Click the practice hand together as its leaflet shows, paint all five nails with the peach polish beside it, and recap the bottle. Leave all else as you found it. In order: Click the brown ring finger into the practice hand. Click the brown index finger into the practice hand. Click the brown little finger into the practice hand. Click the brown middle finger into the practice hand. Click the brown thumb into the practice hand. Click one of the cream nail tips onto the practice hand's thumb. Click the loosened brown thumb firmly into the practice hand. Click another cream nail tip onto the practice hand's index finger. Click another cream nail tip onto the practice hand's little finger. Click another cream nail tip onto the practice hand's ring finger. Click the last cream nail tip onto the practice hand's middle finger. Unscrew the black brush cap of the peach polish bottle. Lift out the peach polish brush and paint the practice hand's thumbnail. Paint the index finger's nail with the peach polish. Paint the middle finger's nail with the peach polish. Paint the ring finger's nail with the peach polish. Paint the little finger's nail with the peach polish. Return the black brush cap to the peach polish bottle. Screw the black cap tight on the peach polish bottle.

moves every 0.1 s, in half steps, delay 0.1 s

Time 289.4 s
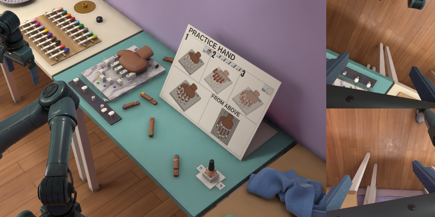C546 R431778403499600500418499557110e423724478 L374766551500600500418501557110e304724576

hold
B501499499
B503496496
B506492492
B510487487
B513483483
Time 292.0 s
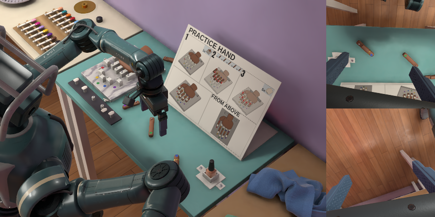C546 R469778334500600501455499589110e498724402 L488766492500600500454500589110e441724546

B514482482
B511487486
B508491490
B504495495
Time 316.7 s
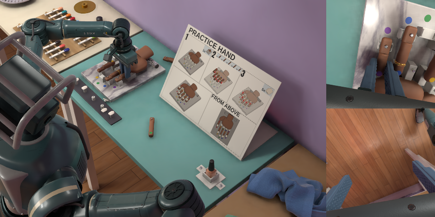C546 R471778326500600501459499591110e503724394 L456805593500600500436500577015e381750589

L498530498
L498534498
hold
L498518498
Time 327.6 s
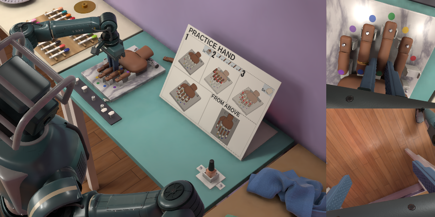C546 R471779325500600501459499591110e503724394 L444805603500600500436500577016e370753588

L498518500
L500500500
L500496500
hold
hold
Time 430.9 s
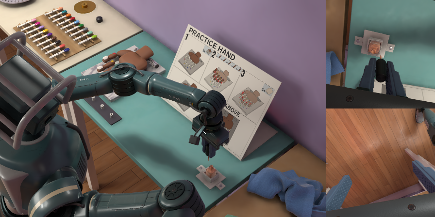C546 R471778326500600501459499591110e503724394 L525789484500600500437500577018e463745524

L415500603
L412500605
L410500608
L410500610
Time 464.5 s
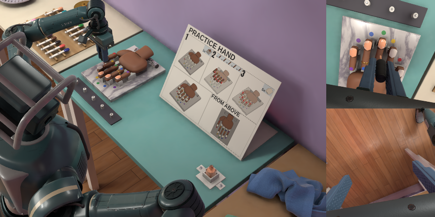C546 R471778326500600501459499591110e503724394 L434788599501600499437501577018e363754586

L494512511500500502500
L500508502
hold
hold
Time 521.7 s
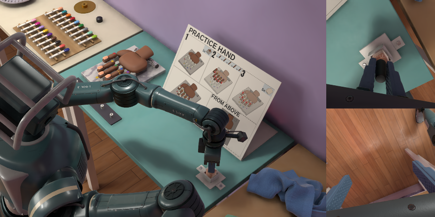C546 R471778326500600501459499591110e503725394 L530804478500600500475500403018e464752515

L500502498498614500500
L500502498498612500500
L500502498498612500500
L500502498498614500500
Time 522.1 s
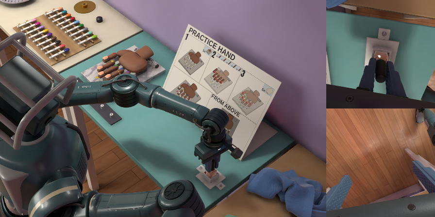C546 R471778326500600501459499591110e503725394 L530804478500600500412500452018e464752515

L500502498500614500500
L500502498500614500500
L500502498500614500500
L498502500498614502500
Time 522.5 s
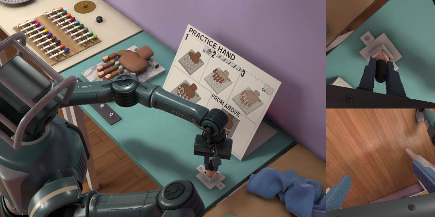C546 R471778326500600501459499591110e503725394 L529804478500600500405500531018e464752515

L498502500498614502500
L500502500500614500500
L500502500500614500500
L500502500500610502500
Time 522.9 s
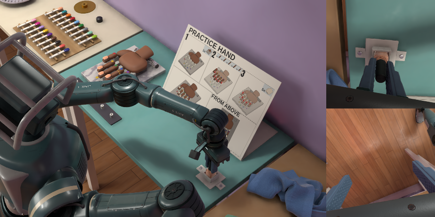C546 R471778326500600501459499591110e503725394 L529804478500600500457500590018e464752516

L500502500500590502500
L500502502500566500500
L500502502500536500500
hold
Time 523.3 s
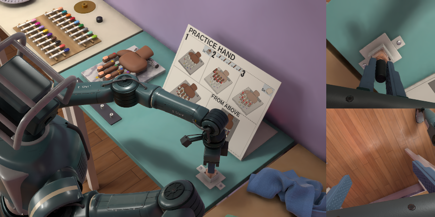C546 R471778326500600501459499591110e503725394 L529804478500600500521500598018e464753516

L500502500
L500502500500500500500
hold
hold
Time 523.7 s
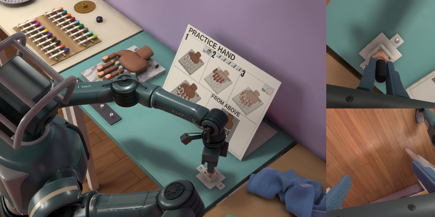C546 R471778326500600501459499591110e503725394 L529804478500600500527500596018e464753516

hold
hold
L500502500500498500510
L500502500500498500508
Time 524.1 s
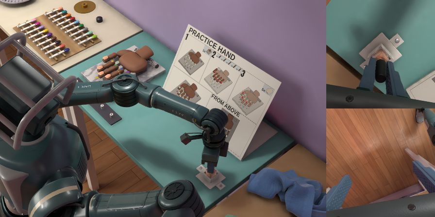C546 R471778326500600501459499591110e503725394 L529804478500600500527500596018e464753516

hold
hold
hold
L500500500500490500500
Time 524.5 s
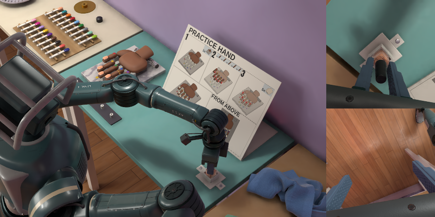C546 R471778326500600501459499591110e503725394 L529805478500600500526500596026e464753516

L500498500500476500500
L502498500500448500500
L502498500500418500500
L500498500500398500500
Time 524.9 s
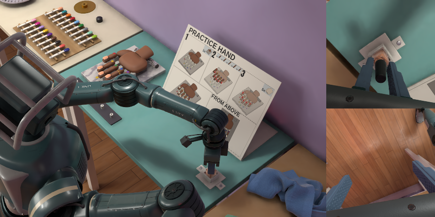C546 R471778326500600501459499591110e503725394 L529804478500600500508500600026e464753515

L500500500500392500500
L500500500500392500500
L500500500500392500500
L500500500502392500500
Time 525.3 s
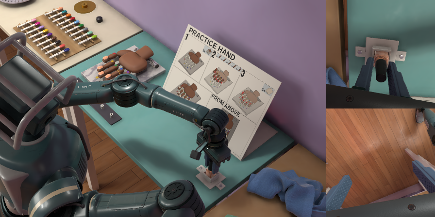C546 R471778326500600501459499591110e503725394 L530804478500600500438500578026e464752515

L500500500502392500500
L500500498500392500500
L500500500500392498500
L500500502500392500500
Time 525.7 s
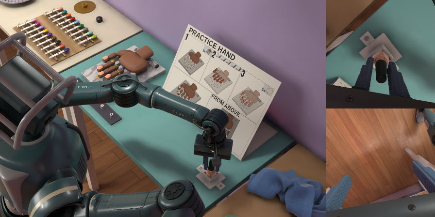C546 R471778326500600501459499591110e503725394 L529804478500600500400500503026e464752515

L500500500500392500500
L500500498500392500500
L500500500502392500500
L500500500502392500500
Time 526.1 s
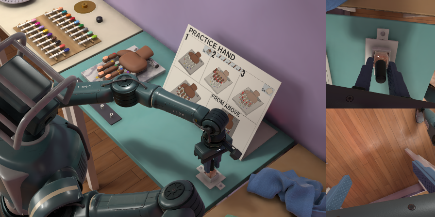C546 R471778326500600501459499591110e503725394 L529804478500600500420500440026e464752515

L500500500500392500500
L500500500500392498500
L500500502502390498500
L500500500502392500500
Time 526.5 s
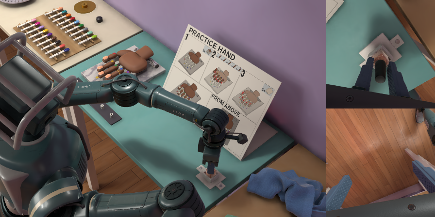C546 R471778326500600501459499591110e503725394 L530804478500600500486500401026e464752515

L500500500500392500500
L500500500500392500500
L500500500500392500500
L500500498500392500500
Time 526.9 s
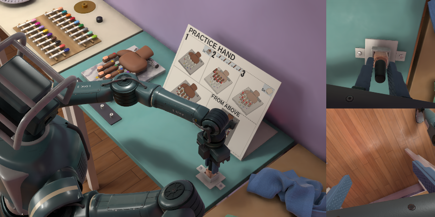C546 R471778326500600501459499591110e503725394 L530804479500600500559500420026e464751515

L500500498500392500500
L500500500500406500500
L500500500500426500500
L500500502502454500500
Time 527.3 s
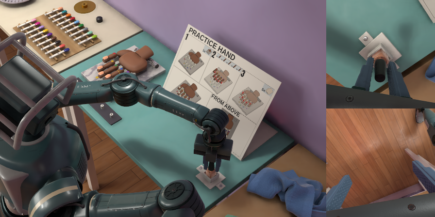C546 R471778326500600501459499591110e503725394 L529804478500600500598500481026e464751515

hold
L500500500500496500500
L500500500500500500482
hold
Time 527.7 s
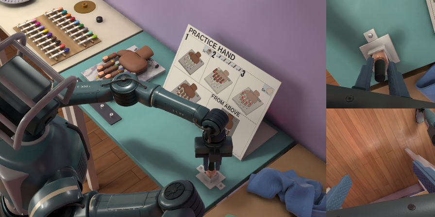C546 R471778326500600501459499591110e503725394 L530804478500600500600500502026e464751515

hold
hold
hold
L500500500500516500500
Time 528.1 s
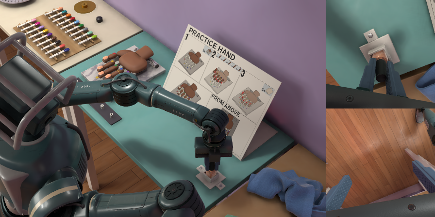C546 R471778326500600501459499591110e503725394 L530804478500600500600500502018e464751515

L500500500500544500500
L500500500498574500500
L500500500498596500500
L500500500500608500500
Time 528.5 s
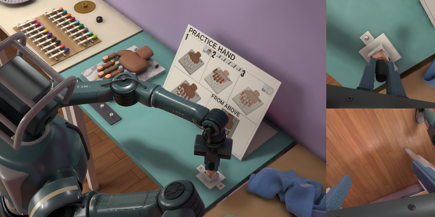C546 R471778326500600501459499591110e503725394 L530804478500600500594500465018e464751515

L500502500500612500500
L500502500500612500500
L500502500500612500500
L500502500500612500500
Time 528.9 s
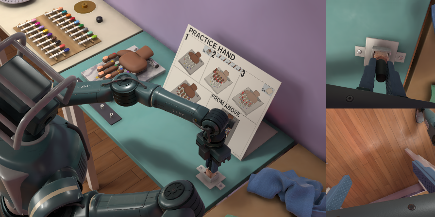C546 R471778326500600501459499591110e503725394 L529804478500600500540500408018e464751515

L500502500500614502500
L500502500500614502500
L500502500500612500500
L500502500498612500500
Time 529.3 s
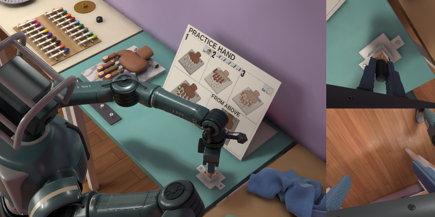C546 R471778326500600501459499591110e503725394 L529804478500600500471500404018e464752515

L500500500498614500500
L500500500500614500500
L500500500500612500500
L500502500500612500500
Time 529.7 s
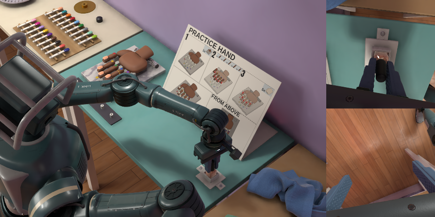C546 R471778326500600501459499591110e503725394 L529804478500600500406500465018e464752515

L502502500500612500500
L502500500500600500500
L502500500500576500500
L502500500500548500500
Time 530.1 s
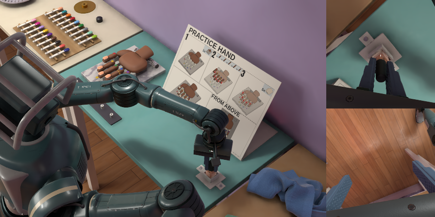C546 R471778326500600501459499591110e503725394 L529804478500600500405500531018e464752515

L502500500500524498500
L502500500500508498500
hold
hold
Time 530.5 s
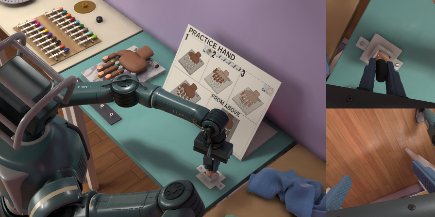C546 R471778326500600501459499591110e503725394 L529805478499600500413500550018e464752515

L502500500500512498500
L502500500500526498500
L502500500500528498500
hold
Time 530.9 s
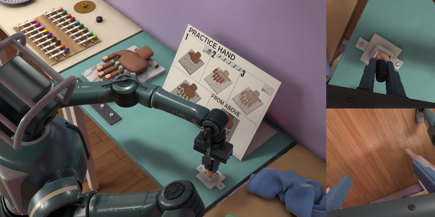C546 R471778326500600501459499591110e503725394 L529805478499600500417500556018e464752515

hold
L502500500500504498512
hold
hold
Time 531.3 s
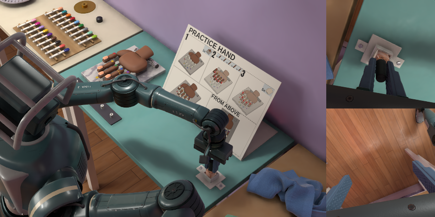C546 R471778326500600501459499591110e503725394 L529805478500600500421500561022e464752515

hold
L500500500500500500510
L500484500
L500456500500500500519
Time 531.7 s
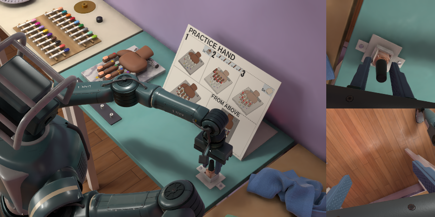C546 R471778326500600501459499591110e503725394 L530805478500600500421500562039e464752515

L491430497
L478416491500500500531
L456418481
L434430470500500500523
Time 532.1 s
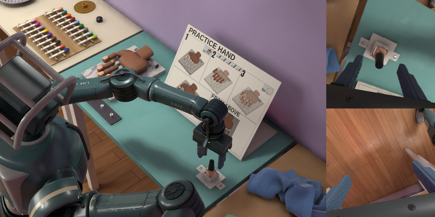C546 R471778326500600501459499591110e503725394 L528792477500600499422501562068e463746516

L432450470
L448466478
L470482487
L487494494
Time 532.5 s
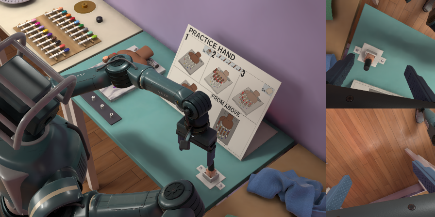C546 R471778326500600501459499591110e503725394 L515780472501600500422501562091e461739523

L498500498500500502500
hold
hold
hold
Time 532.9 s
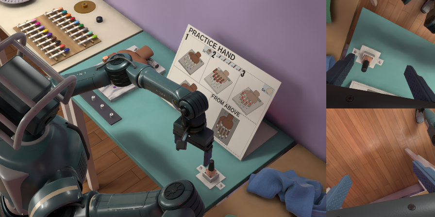C546 R471778326500600501459499591110e503725394 L514780471500600500422500562091e461738524

hold
hold
hold
hold
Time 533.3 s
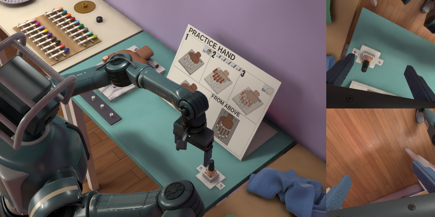C546 R471778326500600501459499591110e503725394 L514780471500600500422500562091e461739524

hold
hold
hold
hold
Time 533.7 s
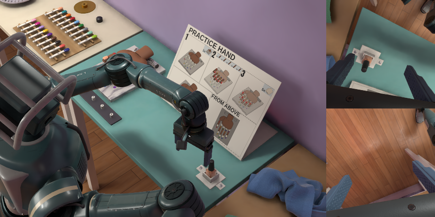C546 R471778326500600501459499591110e503725394 L514780471500600500422500562091e461739524

hold
hold
hold
hold
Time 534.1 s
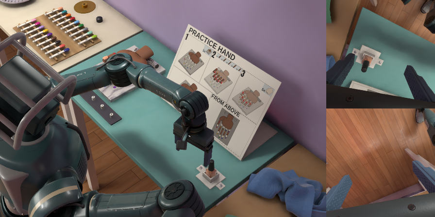C546 R471778326500600501459499591110e503725394 L514780471500600500422500562091e461739524

done
